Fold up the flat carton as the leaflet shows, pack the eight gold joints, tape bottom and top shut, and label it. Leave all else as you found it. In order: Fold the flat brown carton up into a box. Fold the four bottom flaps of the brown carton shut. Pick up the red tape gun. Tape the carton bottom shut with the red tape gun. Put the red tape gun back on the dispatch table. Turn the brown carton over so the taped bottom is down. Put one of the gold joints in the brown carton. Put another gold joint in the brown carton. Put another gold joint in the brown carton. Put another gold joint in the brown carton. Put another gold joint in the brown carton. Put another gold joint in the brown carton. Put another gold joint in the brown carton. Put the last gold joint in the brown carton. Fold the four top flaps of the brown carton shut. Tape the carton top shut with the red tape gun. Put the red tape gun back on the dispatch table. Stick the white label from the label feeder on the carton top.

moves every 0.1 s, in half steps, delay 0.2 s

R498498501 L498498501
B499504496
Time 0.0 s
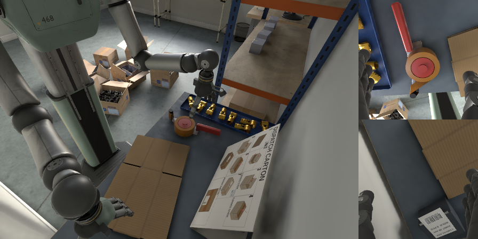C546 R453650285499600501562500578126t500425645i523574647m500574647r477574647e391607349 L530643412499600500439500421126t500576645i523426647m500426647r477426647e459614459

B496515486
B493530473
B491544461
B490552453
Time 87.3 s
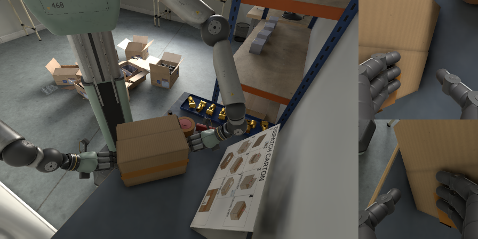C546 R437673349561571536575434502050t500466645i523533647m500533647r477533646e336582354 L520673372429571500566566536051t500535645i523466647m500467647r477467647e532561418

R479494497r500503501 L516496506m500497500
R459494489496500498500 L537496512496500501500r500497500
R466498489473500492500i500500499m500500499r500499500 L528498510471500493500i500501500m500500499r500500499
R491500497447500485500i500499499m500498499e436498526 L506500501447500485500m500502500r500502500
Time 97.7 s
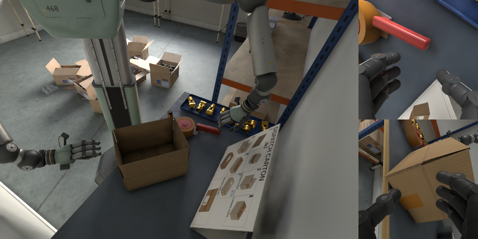C546 R417666364595511531520406473050t500466645i523533646m500533647r477533647e319594382 L568665404469595509595531495051t500535645i523467646m500467647r477467647e561535433

R473478539516512458500 L594472551502532474500
R474478537515512461500 L593474549502532474500
R474478537515512461500 L593474549502532474500
R475476538517512460500 L592472552505532475500
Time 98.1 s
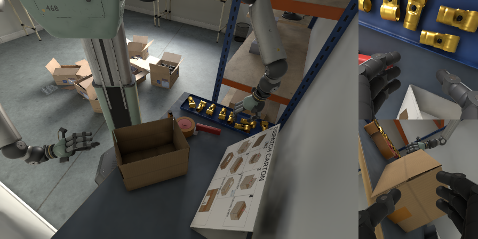C546 R411661371596479520489409461050t500466645i523533646m500533647r477533647e322599389 L590659416491599514595513471051t500535645i523467646m500467647r477467647e561530439

R476478535513510462500 L583474548506530477500
R483486525508506476500 L553482530504518485500
L514492510501506494500
R498498501502500499500
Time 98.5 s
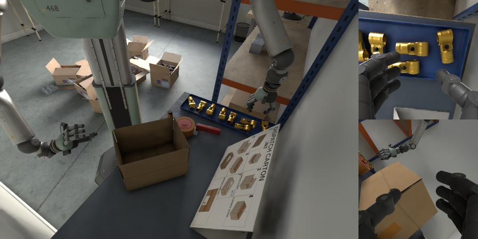C546 R407656378589455510464419454050t500466645i523533646m500533647r477533647e326603393 L607654425509598518588501453051t500535645i523467646m500467647r477467647e560528442

R500500500
hold
hold
L534544497498486489500
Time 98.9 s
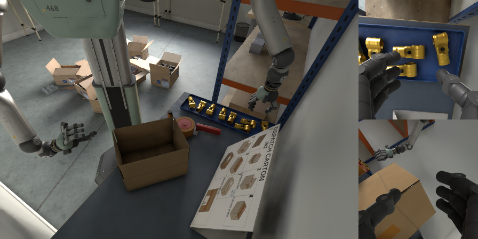C546 R407656378588454510464419454050t500466645i523533646m500533647r477533647e327603394 L608654425510598518588500452051t500535645i523467646m500467647r477467647e560527443

L569590492495472477500
L580604487492468474500
L576596488491470475500e475614411
L548564492493480483500e472586444
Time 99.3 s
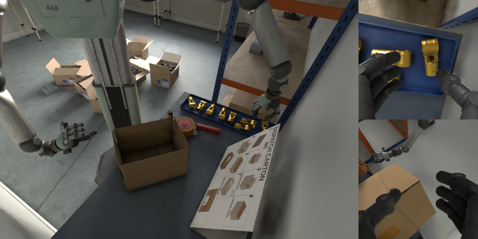C546 R407656378589455510464419454050t500466645i523533646m500533647r477533647e327603394 L622672423521596517594485470051t500535645i523467646m500467647r477467647e560541429

L517520496
L499498506
hold
hold
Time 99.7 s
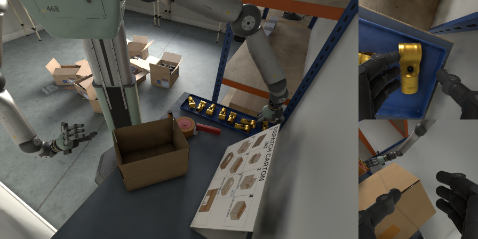C546 R407656378588455510464419454050t500466645i523533646m500533647r477533647e326603394 L626678423525595517595480476051t500535645i523467646m500467647r477467647e557552422

hold
L499500498
L499500498
hold
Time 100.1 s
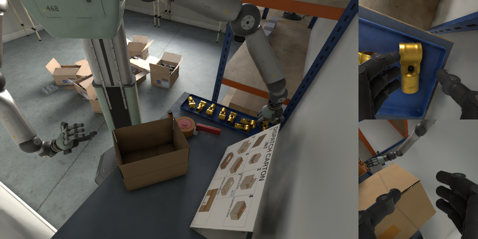C546 R407656378589455510464419454050t500466645i523533646m500533647r477533647e326603394 L626678422525595517595480476051t500535645i523467646m500467647r477467647e556552422

hold
hold
hold
L497522502499500503500t500497500i500502500m500503500r500502500
L493546504501502504500t500495500i500505500m500505500r500505500
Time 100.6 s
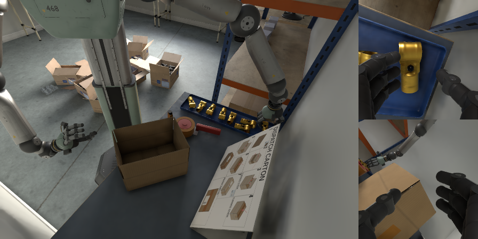C546 R407656378589455510464419454050t500466645i523533646m500533647r477533647e326603394 L626678422525595517595480476051t500535645i523467646m500467647r477467647e556553422

L492540503t500495500m500505500
L497518502500500500500t500495500i500499500m500505500r500505500
L498512501t500494500m500505500r500503501
Lt500494500m500505500r500503502
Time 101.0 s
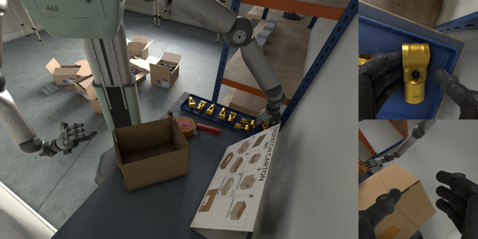C546 R407656378588454510464419454050t500466645i523533646m500533647r477533647e326603394 L626685423522596517595482475043t500531645i523471646m500471647r477471645e552563420

Lt500494500m500505500
Lt500494500m500506500r500503502
Lt500494500m500506500
Lt500499499m500501499r500503501
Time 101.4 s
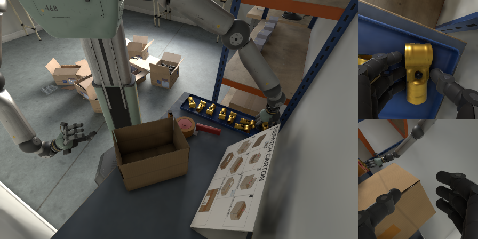C546 R407656378588454510464419454050t500466645i523533646m500533647r477533647e327603394 L625685423522596517595483475030t500524645i523468646m500477647r477476645e552564420

Lt500500499m500500499
Lr500503501
Lr500497501
Lt500491498i500504500m500505499r500500501
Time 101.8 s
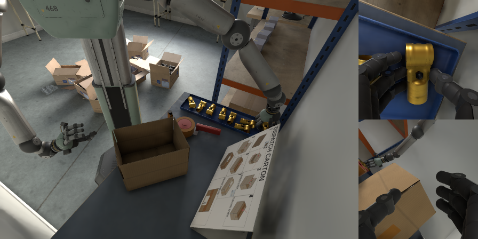C546 R407656378588454510464419454050t500466645i523533646m500533647r477533647e327603394 L625685423522596517595483475030t500524645i523468646m500476647r477478645e552564420

Lt500483495i500508499m500509498r500504500
Lt500478492i500511498m500512497r500508499
Lm500513496
Lt500480492i500506499m500515496r500510499
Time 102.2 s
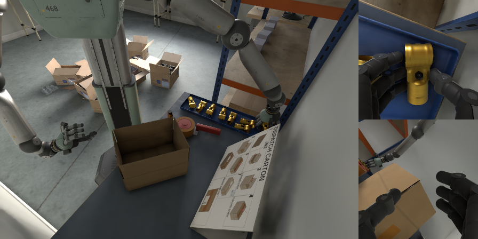C546 R407656378588454510464419454050t500466645i523533646m500533647r477533647e327603394 L626685423522596517595483475027t500521645i523473646m500476647r477479645e552564420

Lm500516495
hold
Lr500510498
hold
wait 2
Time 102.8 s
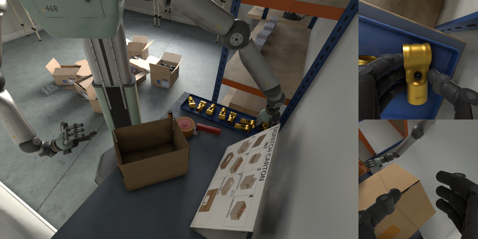C546 R407656378588454510464419454050t500466645i523533646m500533647r477533647e326603394 L626685423522596516595482475026t500520644i523479645m500476647r477479645e552564420

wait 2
L500498500
L500486500
L500458500
L493430497t500487495i500499500m500513496r500508498
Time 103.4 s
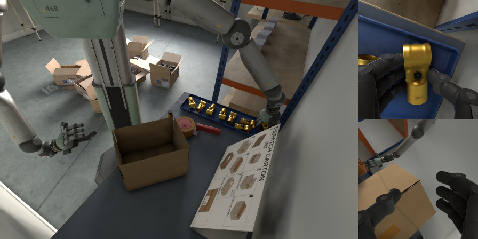C546 R407656378589455510464419454050t500466645i523533646m500533647r477533647e326603394 L626684422522596517595482475026t500520644i523479645m500476647r477478646e553562420

L453426476501508502500t500485495m500514496r500509498
L414434449503518505500t500483494i500501500m500515496r500510498
L396438434503528508500t500481492i500503499m500517495r500511497
L396440434505536511500
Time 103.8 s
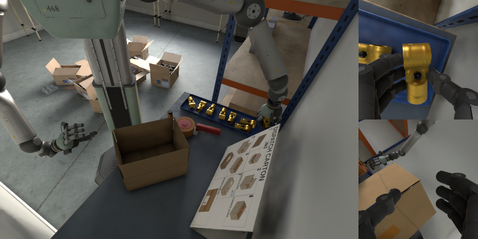C546 R407656378588455510464419454050t500466645i523533646m500533647r477533647e326603394 L617671417522596516594483469027t500520645i523478645m500476647r477478646e560541427

L400442437503540512500r500512496
L396442434503542515500
L395442440503542515500
L395442440503542515500
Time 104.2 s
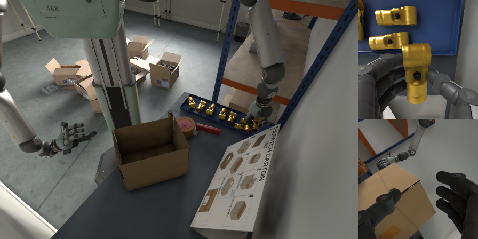C546 R407656378588455510464419454050t500466645i523533646m500533647r477533647e326603394 L592657400517598512579494439026t500520644i523479645m500476647r477478646e561531437

L395446440503542515500
L391448440503544515500
L390450443503544515500
L391452448501542516500
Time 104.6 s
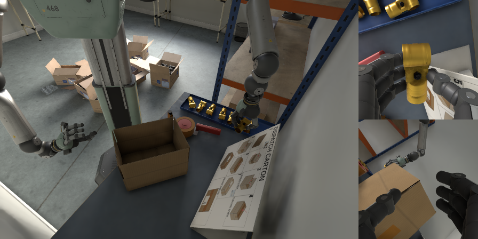C546 R407656378588454510464419454050t500466645i523533646m500533647r477533647e326603394 L569645386511599510555502417026t500520644i523479645m500476647r477478646e561529439

L388456447498538516500
L386462451497536514500
L381468454497534514500
L378474456497530514500
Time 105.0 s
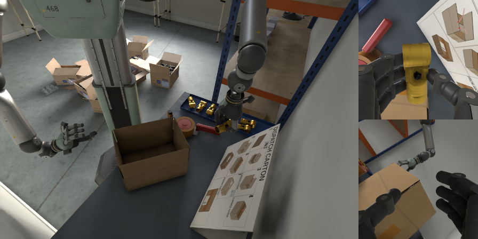C546 R407656378588455510464419454050t500466645i523533646m500533647r477533647e326603394 L547637375503600507531505405026t500520644i523479645m500476647r477478646e561530432

L378482461493524512500
L376488465492518510500e493510440
L373498471490512507500e487514430
L373506471486506504500e480520422
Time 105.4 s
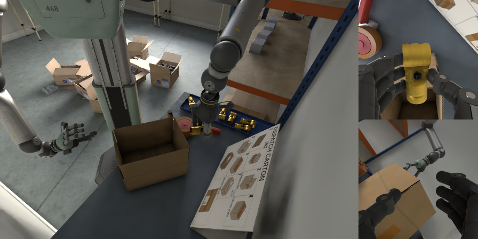C546 R407656378589455510464419454050t500466645i523533646m500533647r477533647e326603394 L517633365495600502511502401026t500520644i523479645m500476647r477478646e560533420

L369516476486502504500e472530415
L370520478487496502500e462536403
L372526481489486498500e445544388
L371530480489476495500e420552373
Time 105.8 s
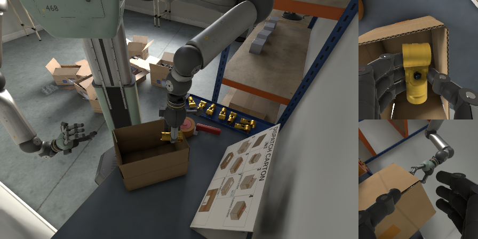C546 R407656378589455510464419454050t500466645i523533646m500533647r477533647e327603394 L492637359494600493510494401026t500520644i523479645m500476647r477478646e554539401

L374534480493472493500e397550367
L380544481494472494500t500482493r500513496e381540375
L416578479495482496500e405544422
L460614479e443560475
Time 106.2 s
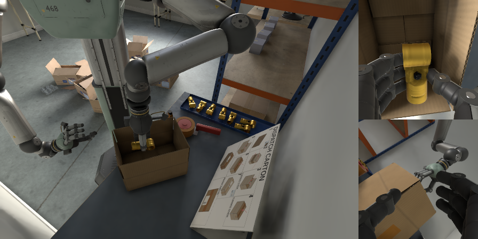C546 R407656378588455510464419454050t500466645i523533646m500533647r477533647e327603394 L465646354500599486529487405026t500520644i523479645m500476647r477478646e533550372

L486628483e466566503
L497624485499500503500e472562512
L499604488
L497584492
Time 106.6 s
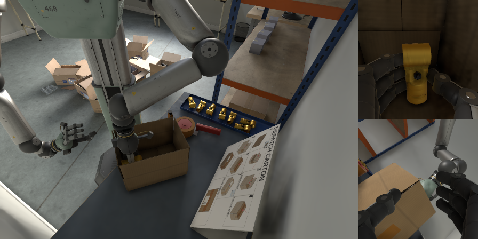C546 R407656378589455510464419454050t500466645i523533646m500533647r477533647e326603394 L459672349502599486531486406026t500520644i523479645m500476647r477479646e522563370

L496552498
L498526501
L499510503
hold
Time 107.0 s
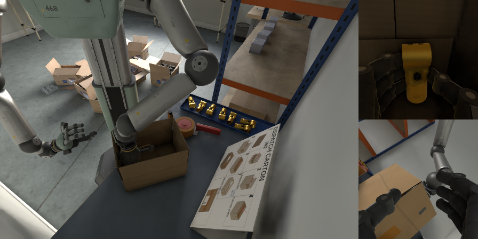C546 R407656378588454510464419454050t500466645i523533646m500533647r477533647e327603394 L458685348501599486531486406026t500520644i523480644m500476647r477478646e518570371

hold
Lt500487495m500512497r500510496
Lt500496499m500504499r500504499
Lt500501500i500499500m500499500r500499500
hold
Li500498500r500499500
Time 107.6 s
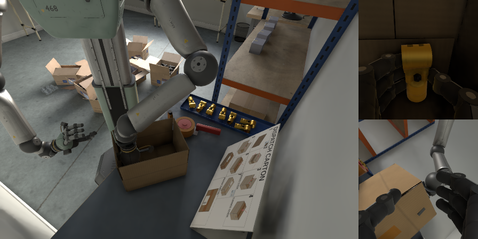C546 R407656378588454510464419454050t500466645i523533646m500533647r477533647e327603394 L458685348501599486531486406030t500522645i523481644m500474647r477476647e518570371

Lt500501500i500497501m500499500r500499500
Lt500503500i500495501m500497500r500497500
Lt500509500i500489502m500493500r500494500
Lt500513500i500481503m500488500r500491500
Lt500510500i500478503m500488500r500493500
Li500479503m500489500r500496500
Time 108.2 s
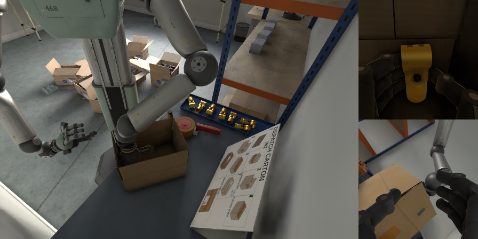C546 R407656378588454510464419454050t500466645i523533646m500533647r477533647e327603394 L458685348501599486531486406045t500531645i523472645m500468646r477469647e518570371

Li500491501m500491500
L502498503
L502480506t500502500
L504452509m500499500
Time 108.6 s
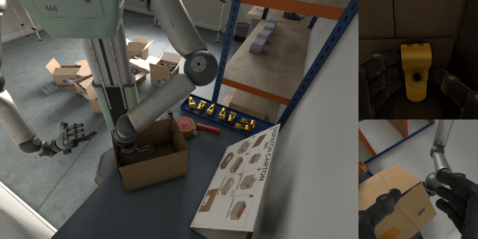C546 R407656378588454510464419454050t500466645i523533646m500533647r477533647e327603394 L458684348501599486531486406057t500534645i523462646m500460646r477467647e518570371

L513410516t500501500i500503500m500503500
R499498503 L528376524m500505500e549434501
L550360532i500505500m500505500
L570358537502500499500i500505500m500505500
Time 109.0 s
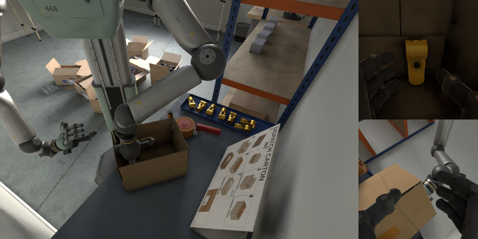C546 R407656378588454510464419454050t500466645i523533646m500533647r477533647e326603394 L461667351501599485531486406056t500535645i523462647m500461646r477467647e526561371

L588388542507506496500t500498500i500501500m500501500r500501500
L599418545510514493500t500493499i500502499m500502500r500503499
L605444546513518494500t500499500i500502500m500502500r500499500
L610456547513518494500t500501500r500499500
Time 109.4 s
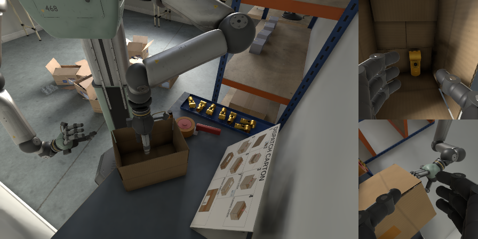C546 R407656378588454510464419454050t500466645i523533646m500533647r477533647e326603394 L479642360502599489526488404051t500533645i523465647m500465646r477468646e543544383

L611470549511518495500
L612484550511518495500t500502500
L615494551511518495500
L612504550511518498500
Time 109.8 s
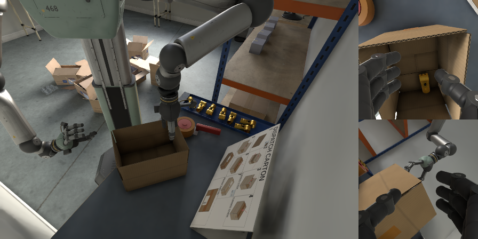C546 R407656378588455510464419454050t500466645i523533646m500533647r477533647e326603394 L504635370505600497512496401050t500534645i523467647m500466646r477467646e557536408

L612514550509518499500
L610522550506518498500
L608528551504516499500
L609532552504516499500
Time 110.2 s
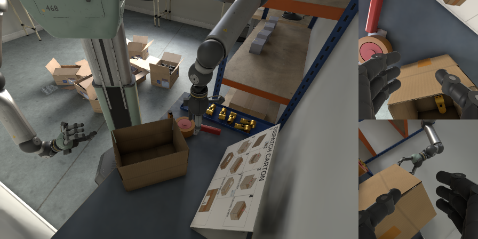C546 R407656378589455510464419454050t500466645i523533646m500533647r477533647e326603394 L529638382505600503498503400050t500534645i523467647m500466646r477467646e561531432

L605538553503516501500e495490561
Re501500502 L604542556501516502500e495494551
L602544557500516500500e494494538
L600546556500516500500e497492521
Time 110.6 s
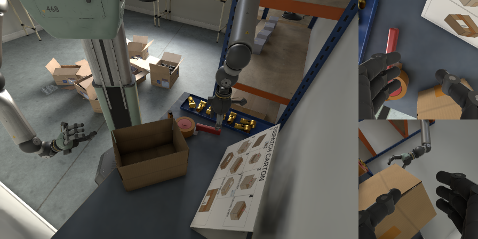C546 R407656378589455510464419454050t500466645i523533646m500533647r477533647e326603394 L553647394505600505487506401050t500534645i523467647m500466646r477467646e560528446

L596552561499516503500e497498507
L596552561499516503500e499502496
L592554563498516501500e498510487
L592554566497516502500e504512473
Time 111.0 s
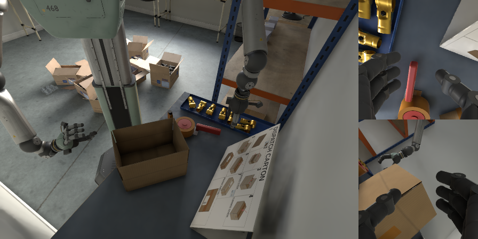C546 R407656378589455510464419454050t500466645i523533646m500533647r477533647e326603394 L577660408503600505473506404050t500534645i523467647m500466646r477467646e560528448

L589554568495514503500e506518458
L586556575497514502500e503530447
L580554574497514502500
L574548571494514502500
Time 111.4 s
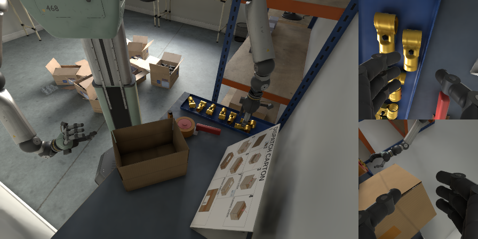C546 R407656378589455510464419454050t500466645i523533646m500533647r477533647e326603394 L595671422501600503464503407050t500534645i523467647m500466646r477467646e560533439

L548530550496510501500
hold
L499498503499500498500
hold
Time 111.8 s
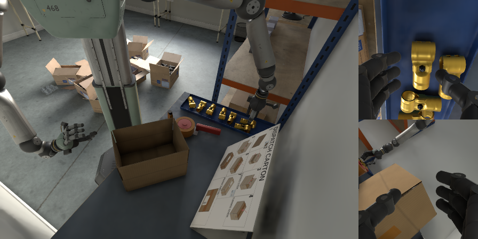C546 R407656378589455510464419454050t500466645i523533646m500533647r477533647e326603394 L605679432499600500457500410050t500534645i523467647m500466646r477467646e560542432

Lt500499500i500501500r500501500
L494518502500498500500t500496500i500505500m500504500r500504500
L492542506500496500500m500505500r500505500e489548488
L490542507t500495500i500505500r500505500e489546495
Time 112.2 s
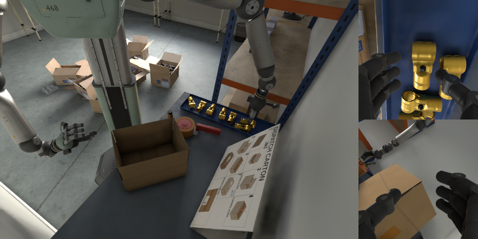C546 R407656378589455510464419454050t500466645i523533646m500533647r477533647e326603394 L605680432500600500458500409049t500533645i523468647m500467646r477468646e559544431

L494526506t500496500i500505500m500505500r500505500e491530501
L498508501t500501500i500505500m500505500r500505500
Li500505500m500505500r500505500
Li500505500m500504500r500505500
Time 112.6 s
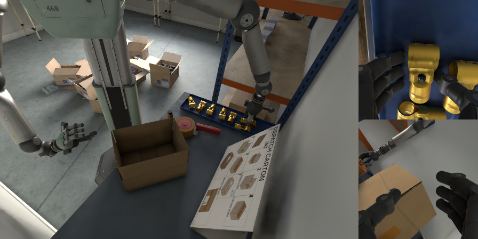C546 R407656378589455510464419454050t500466645i523533646m500533647r477533647e326603394 L604687433500600500459500409039t500529645i523475647m500473646r477474646e558551431

Li500505500m500504500r500505500
Li500505500m500504500r500505500
Li500505500m500504500r500505500
Li500505500m500504500r500505500
